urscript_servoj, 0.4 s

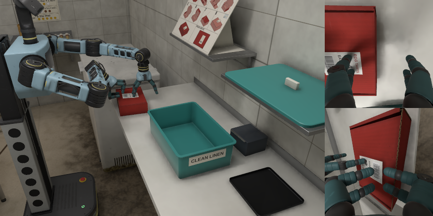R joints 68 19 -88 115 29 -98 -88, 459 -1 926, 63 -3 -78, -78 2 -63, 16, tips 19 -16 109, 19 16 109, -19 16 109, -19 -16 109. L joints 83 -7 -83 34 -101 88 39, 588 -3 925, 1 0 -100, 100 -3 1, 112, tips 19 66 131, 19 -66 131, -19 -66 131, -19 66 131. Torso joints 698. Base. Camera 332 -1401 1602, 22 85 -48, 97 -26 -1
servoj([1.1799, 0.3365, -1.5315, 2.0153, 0.5132, -1.7112, -1.5282]) # right
rq_move(219) # right
set_thumb([0.019, -0.016, 0.109]) # right
set_index([0.019, 0.016, 0.109]) # right
set_middle([-0.019, 0.016, 0.109]) # right
set_ring([-0.019, -0.016, 0.109]) # right
servoj([1.4488, -0.1213, -1.4460, 0.5967, -1.7592, 1.5392, 0.6872]) # left
rq_move(0) # left
set_thumb([0.019, 0.066, 0.131]) # left
set_index([0.019, -0.066, 0.131]) # left
set_middle([-0.019, -0.066, 0.131]) # left
set_ring([-0.019, 0.066, 0.131]) # left
set_torso([0.698])
set_base([0.000, 0.000, 0.0000])

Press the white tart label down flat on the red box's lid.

servoj([1.1825, 0.4106, -1.5074, 2.2061, 0.5483, -1.8202, -1.4826]) # right
rq_move(161) # right
set_thumb([0.019, -0.029, 0.113]) # right
set_index([0.019, 0.029, 0.113]) # right
set_middle([-0.019, 0.029, 0.113]) # right
set_ring([-0.019, -0.029, 0.113]) # right
servoj([1.4608, -0.0154, -1.4482, 0.8251, -1.7738, 1.5460, 0.8078]) # left
rq_move(6) # left
set_index([0.019, -0.059, 0.133]) # left
set_middle([-0.019, -0.060, 0.134]) # left
